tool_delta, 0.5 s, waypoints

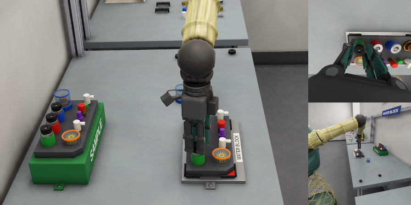R 68 731 1002, 0 100 0, 35 0 94, 30. Camera 1684, -3 52 85, 100 5 0

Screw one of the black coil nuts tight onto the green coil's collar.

R500500500500500428489
